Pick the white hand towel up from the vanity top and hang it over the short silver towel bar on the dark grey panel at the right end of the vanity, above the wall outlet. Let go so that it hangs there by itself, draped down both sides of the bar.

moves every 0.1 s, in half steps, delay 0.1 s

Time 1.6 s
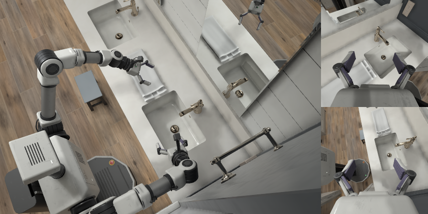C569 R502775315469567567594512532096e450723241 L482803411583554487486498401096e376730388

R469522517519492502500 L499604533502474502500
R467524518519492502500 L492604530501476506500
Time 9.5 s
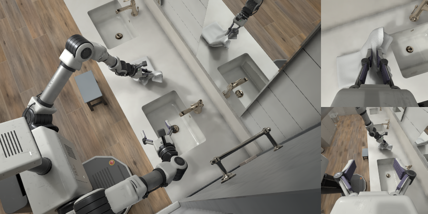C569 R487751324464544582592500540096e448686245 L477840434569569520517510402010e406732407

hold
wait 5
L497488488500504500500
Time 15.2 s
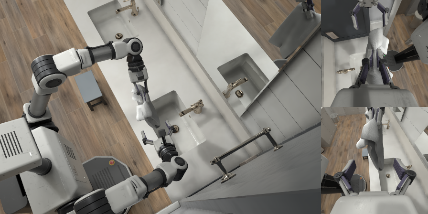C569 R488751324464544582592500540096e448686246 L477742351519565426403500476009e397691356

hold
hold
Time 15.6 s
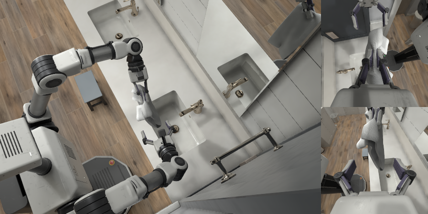C569 R488751324464544582592500540096e448686246 L477742351519565426403500475009e397691356

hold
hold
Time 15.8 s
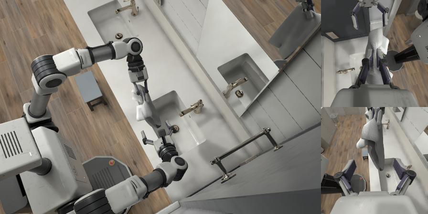C569 R488751324464544582592500540096e448686246 L477742351519565426403500476009e397691356

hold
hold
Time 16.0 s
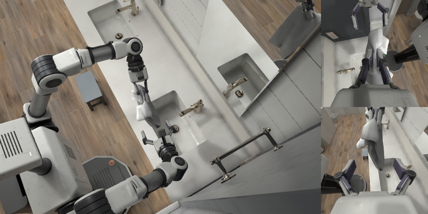C569 R488751324464544582592500540096e448686245 L477742351519565426403500475009e397691356

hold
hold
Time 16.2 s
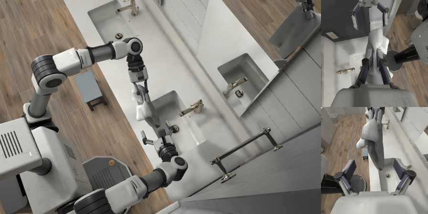C569 R488751324464544582592500540096e448686246 L477742351519565426403500476009e397691356

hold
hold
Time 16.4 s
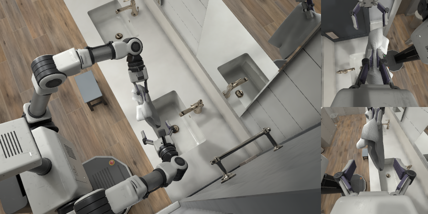C569 R488751324464544582592500540096e448686246 L477742351519565426403500476009e397691356

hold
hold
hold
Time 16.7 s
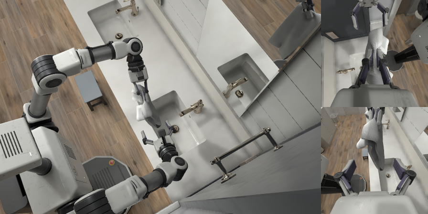C569 R488751324464544582592500540096e448686245 L477742351519565426403500476009e397691356

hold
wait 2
R492500510
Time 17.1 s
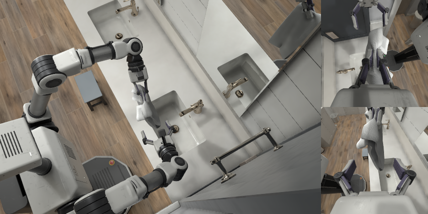C569 R488751324464544582592500540096e448686245 L477742351519565426403500475009e397691356

R487502525
R480506546
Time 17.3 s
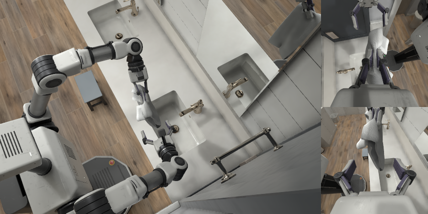C569 R487751324464544582592500540096e448686247 L477742351519565426403500475009e397691356

R473506561
R470504568502500498500
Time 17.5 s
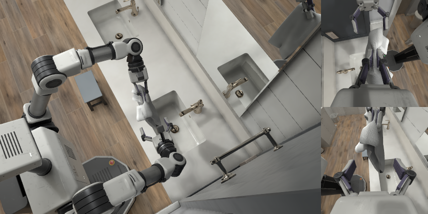C569 R486752329464544582592500540096e446686252 L477742351519565426403500476009e398691356

R468504569503498497500
R469504562503498497500
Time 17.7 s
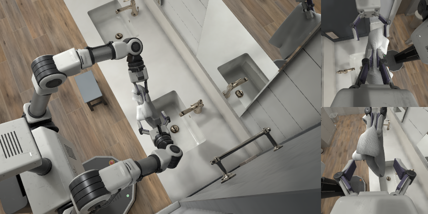C569 R483753336464544582591500540096e442687261 L477742351519565426403500476009e398691356

R471502554503498497462
R478500538
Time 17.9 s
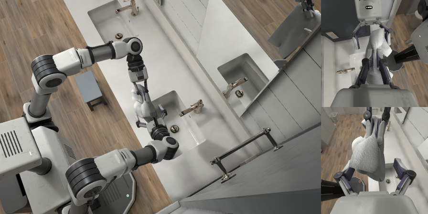C569 R480754344464544582591498541096e438689268 L477742352519565426403500476009e398691356

R487500523502500498460
R494498510502500498460
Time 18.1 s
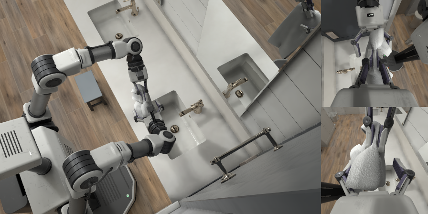C569 R477754349464544582591497542075e434691274 L477742352519565426403500476009e397691356

R498498500503498497460
R497498497503498495490
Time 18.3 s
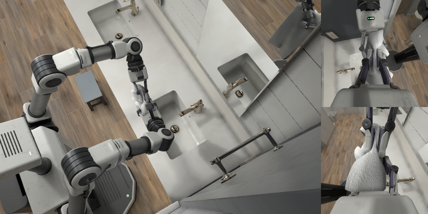C569 R477754350464544582591496542046e434691275 L477742352519565426403500476009e397691356

R497498497503498495490
R498498498503496495490
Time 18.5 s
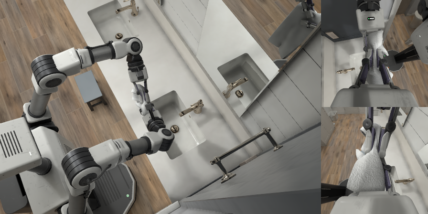C569 R477754350464544582590494543029e434691275 L477742351519565426403500475009e397691356

R498498498503496495490
R498498498501498496492
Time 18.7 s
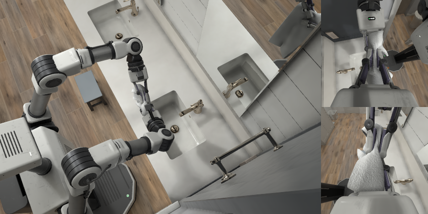C569 R477754350464544582589492544017e434691275 L477742351519565426403500476009e397691356

R497498497501498496491 L497498497500502500530
R497498497503498495492 L498498498
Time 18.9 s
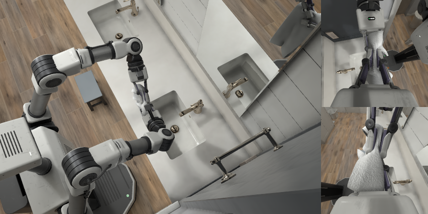C569 R477754350464544582589490544013e434691275 L477742352519564426403500476010e398691356

R497498497503498495493 L496500501
R498498498503498495494 L496500501
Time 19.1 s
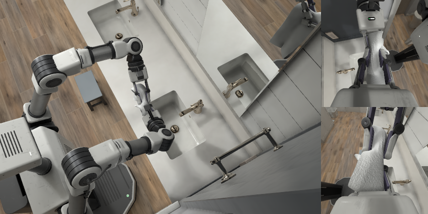C569 R477754350464543583589488545012e434691275 L477742352518565426403500476039e398691356

R500498498503498495494 L497498503
R503498493501500496500 L496494509
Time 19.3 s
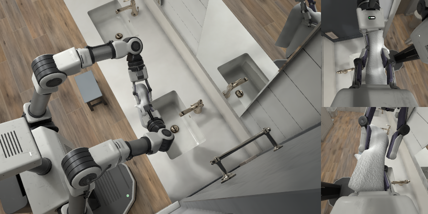C569 R477754350464543583588487545012e434691275 L477742352518564426403500476039e398691357

R507496486501504496500 L493488516500500498519
R518490480503510493500 L488478529
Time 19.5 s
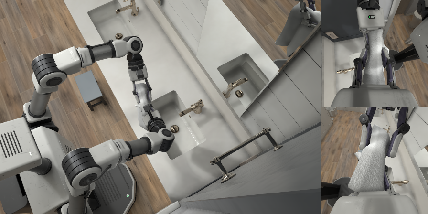C569 R477754350464544583588486545012e434691274 L476742353518564426403500476039e397691357

R529482473502514491500 L485472544500498500536
R540468470499520488500 L484478557500496500500
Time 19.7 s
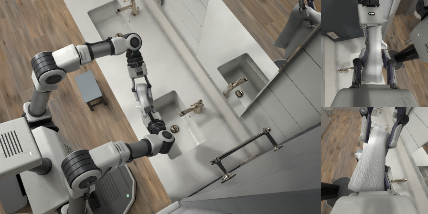C569 R480753347469543585590484541012e435689270 L475739358519564426403500476061e395691362

R551456472497526486500 L486490565500494500514
R560442476493530485500 L487508569500490500500
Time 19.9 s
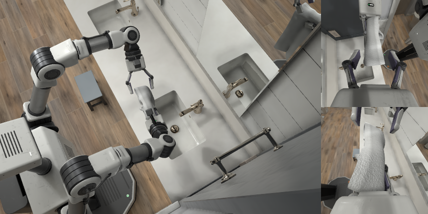C569 R484750345475545586591481536012e435687267 L474737363519564426403500475075e394691365

R565428479490532484500 L489528570500486500511
R566422483490534484500 L490544564502482500500
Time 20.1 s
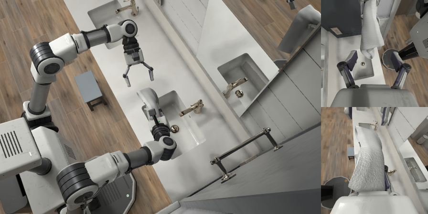C569 R492743342488549586594477526012e433684260 L473739372523564426405500470090e392693374

R566422483490536484500 L490556558502480500500
R564422482492536481500 L488562546502478500500
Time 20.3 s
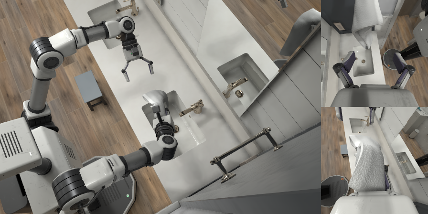C569 R497737341498552585595474518012e432683258 L472742378527564428406500465096e391693376

R565420481494536481500 L488566538502476500500
R563420480496536482500 L487568532502474502500
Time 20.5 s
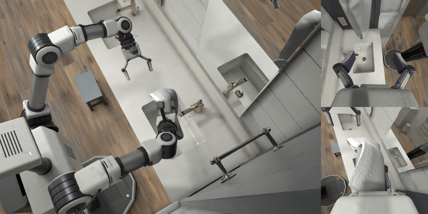C569 R506727338515555582594467505012e430682255 L471751385534563431410500456096e386695383

R561422480498536482500 L486568530502474502500
R561420480498536480500 L486570530502474500500
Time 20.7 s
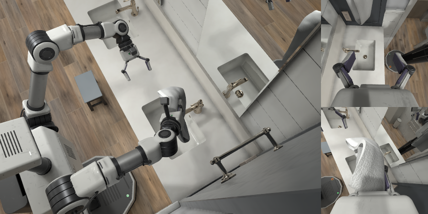C569 R511721337524555580593463497012e430682255 L470757387539564433414500450096e385695385

R559416481500536480500 L486570530502474500500
R557414479502536481500 L486570530502474502500
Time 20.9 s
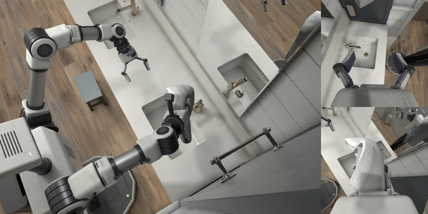C569 R520710334540554574589456484012e429682254 L468767392547563438420500440096e380697391

R556412477504538481500 L486570530502474502500
R554410476503538479500 L488568529502474502500
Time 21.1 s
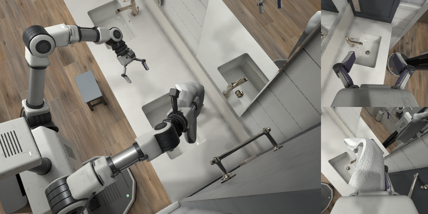C569 R524704333549552570585453476012e430682254 L467773394551564442425500434096e379698393

R552410476505536478500 L487562525502476500500
R550408474507534478500 L488550521502480500500
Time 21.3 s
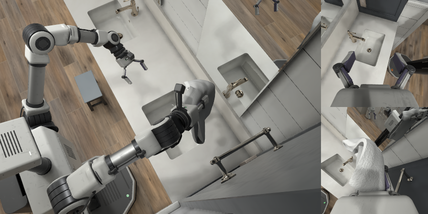C569 R532692330563547562576446463012e432683256 L466782399557564449433500426096e376702399

R547404473507534478500 L493536514500486502500
R545404471509534477500 L495520507500492502500
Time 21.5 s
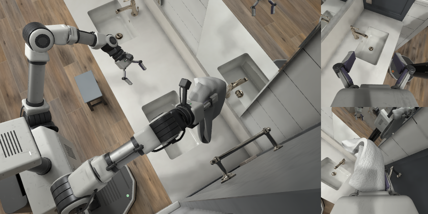C569 R536685328571542557569443456012e433683256 L465786401560563452437500422096e375703401

R544402468511534477500 L498510500
R539412465509534477500
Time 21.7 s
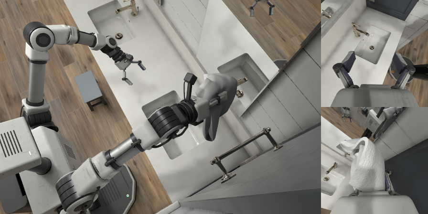C569 R541675326579536549560440447012e436684258 L465789402562564454440500420096e375704403

R538420459506532480500
R538438450502530481500
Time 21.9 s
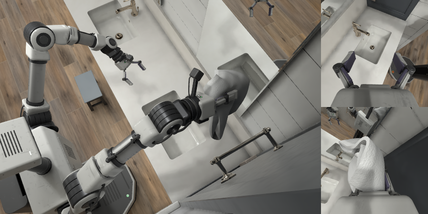C569 R547664322588527538547437438012e443688261 L465790402562564454440500420096e375704403

R538458440498528484500
R536474434495526489500
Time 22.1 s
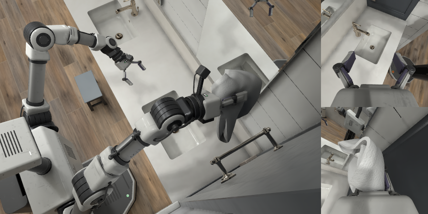C569 R550659318592524532539435435012e445689262 L465790402562564454440500420096e375704403

R534486431492526490500
R535494429490526492500
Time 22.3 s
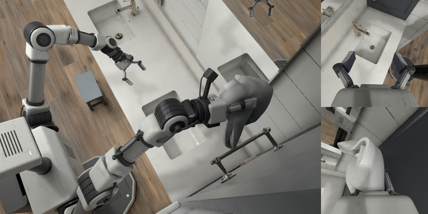C569 R554656311595521523531433433012e449690262 L465790402562564454440500420096e375704403

R533494429490524492500
R531496436490522492500
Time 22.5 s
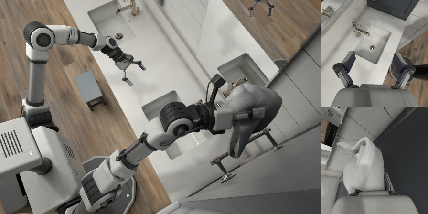C569 R558655304597519514524430433012e451691261 L465790402562564454440500420096e375704403

R527496445490518494500
R517496459493514495500
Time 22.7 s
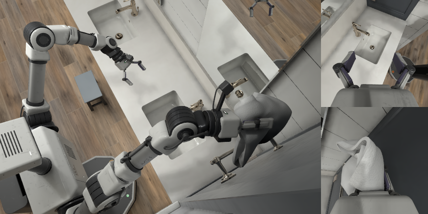C569 R562655297598518507517427434012e454692260 L465790402562564454440500420096e375704403

R508498474495510497500
R501496487497506497500
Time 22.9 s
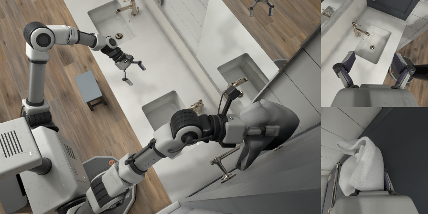C569 R564655293599517502514425435012e457694260 L465790402562564454440500420096e375704403

R497498495
hold
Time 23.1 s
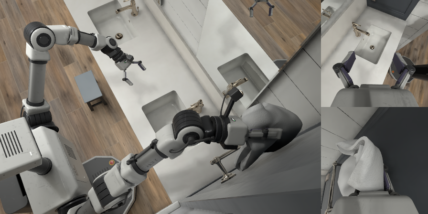C569 R565655292599517500512425436012e457694260 L465790402561564454440500420096e375704403

R495500495499502496500
hold
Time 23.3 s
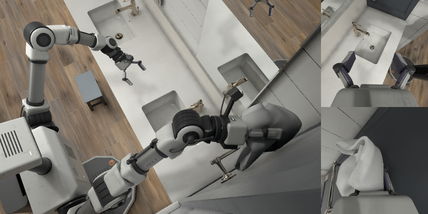C569 R565655292599516499512424436012e457694260 L465790402562564454440500420096e375704403

hold
R497498497
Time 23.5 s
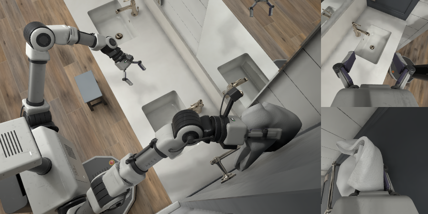C569 R565655292599515499511424436012e456693260 L465790402562564454440500420096e375704403

hold
hold
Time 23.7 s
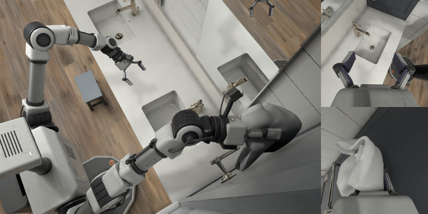C569 R565655292599516499511424436012e457694260 L465790402562564454440500420096e375704403

L499498496
hold
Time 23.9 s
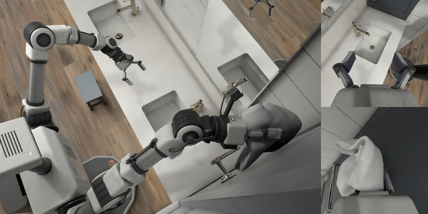C569 R565655292599516499511424436012e457694260 L465790402562564454440500420096e375704403

hold
hold
hold
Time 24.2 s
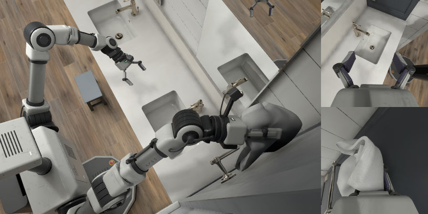C569 R565655292599516499511424436012e457694260 L465790402561564454440500420096e375704402

hold
hold
hold
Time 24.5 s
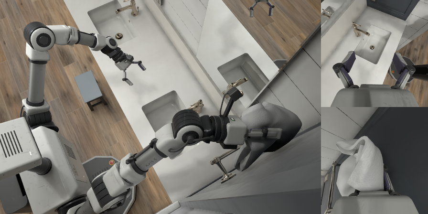C569 R565655292599516499511424436012e457694260 L465790402562564454440500420096e375704402

hold
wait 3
R497506495498500498500
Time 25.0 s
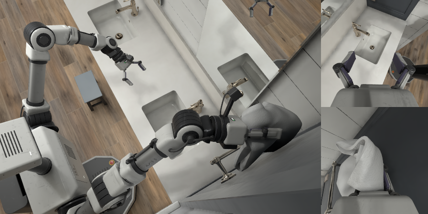C569 R565655292599516499511424436012e457694260 L465790402562564454440500420096e375704402

R497514495496500501500
R495528495494498501500
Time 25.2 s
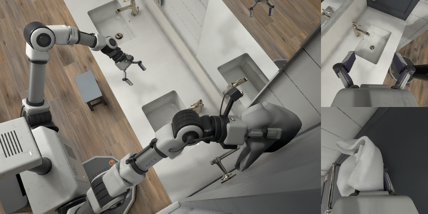C569 R565655292599515499512424436012e456693259 L465790402561564454440500420096e375704402

R495540497493496504500
R493552497489492507500
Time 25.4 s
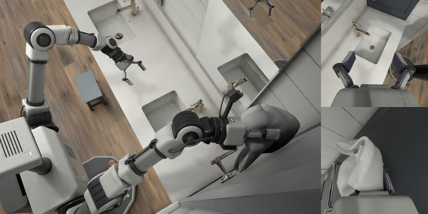C569 R565658292599516500513423438012e453691258 L465790402561564454440500420096e375704402

R493560497485490507500
R493564497483490508500
